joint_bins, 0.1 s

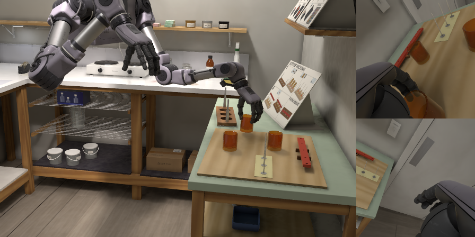R joints 25 47 128 47 -105 28, 483 -393 363, 0 0 -100, 100 0 0, 96, tips 15 -12 123, 26 105 124, 5 106 125, -16 106 122, -40 102 103. L joints 26 -3 80 10 -71 -20, 620 215 79, 0 0 -100, -94 34 0, 49, tips 15 -14 125, 23 -77 125, 5 -78 125, -13 -71 122, -33 -72 109. Torso joints 685. Base. Camera 1197 -1414 571, -47 84 -28, 87 50 2

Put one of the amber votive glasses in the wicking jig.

128 128 128 128 128 128 255 128 128 128 128 128 128 128 128 128 128 128 128 128 128 128 131 127 136 127 118 130 90 128 128 128 128 128 128 128 128 128 128 128 128 128 128 128 128 128 128 128
